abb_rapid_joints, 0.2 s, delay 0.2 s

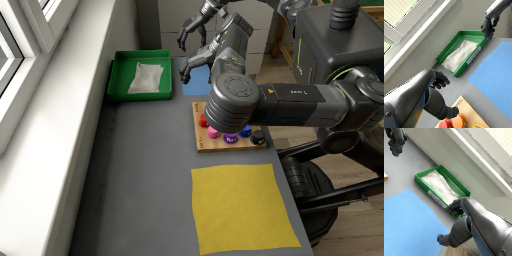R joints 64 81 -43 128 72 -69 34, 455 -311 103, 0 1 -100, 97 23 1, 61, tips 15 9 125, 21 85 126, 4 85 125, -12 86 122, -27 85 110. L joints 112 13 -88 116 64 -89 89, 439 -64 130, 0 1 -100, -97 25 0, 62, tips 15 -8 125, 21 -85 125, 4 -85 125, -12 -86 122, -28 -88 109. Torso joints 152. Base. Camera 476 671 687, -1 -67 -74, -100 1 0
T_ROB_R: MoveAbsJ [64.4,81.0,-42.8,128.2,71.8,-69.2,33.8], vmax, fine, tool0;
T_ROB_R: g_MoveTo 60.8;
T_ROB_R: Set_thumb [15.4,9.2,124.6];
T_ROB_R: Set_index [20.8,84.9,125.6];
T_ROB_R: Set_middle [4.0,85.2,125.4];
T_ROB_R: Set_ring [-12.5,86.0,122.0];
T_ROB_R: Set_little [-27.0,84.8,110.4];
T_ROB_L: MoveAbsJ [112.3,12.9,-88.3,115.8,63.6,-88.7,88.9], vmax, fine, tool0;
T_ROB_L: g_MoveTo 61.5;
T_ROB_L: Set_thumb [15.1,-8.4,124.5];
T_ROB_L: Set_index [20.8,-84.7,125.3];
T_ROB_L: Set_middle [4.0,-85.2,125.2];
T_ROB_L: Set_ring [-12.3,-86.2,121.9];
T_ROB_L: Set_little [-27.8,-88.4,109.4];
Set_torso [152.1];
Set_base [0.0,0.0,0.0];

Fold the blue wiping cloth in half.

T_ROB_R: MoveAbsJ [61.6,100.0,-50.1,135.4,76.0,-52.4,32.3], vmax, fine, tool0;
T_ROB_R: g_MoveTo 61.4;
T_ROB_R: Set_thumb [15.5,8.7,124.6];
T_ROB_R: Set_index [20.8,85.1,125.6];
T_ROB_R: Set_middle [4.0,85.1,125.7];
T_ROB_R: Set_ring [-12.5,85.8,122.0];
T_ROB_R: Set_little [-27.9,88.3,109.1];
T_ROB_L: MoveAbsJ [110.5,-1.0,-90.9,111.7,61.0,-92.5,99.5], vmax, fine, tool0;
T_ROB_L: g_MoveTo 61.7;
T_ROB_L: Set_thumb [15.3,-8.8,124.5];
T_ROB_L: Set_index [20.7,-84.9,125.3];
T_ROB_L: Set_middle [3.9,-85.0,125.1];
T_ROB_L: Set_ring [-12.3,-86.3,121.9];
T_ROB_L: Set_little [-27.8,-88.3,109.5];
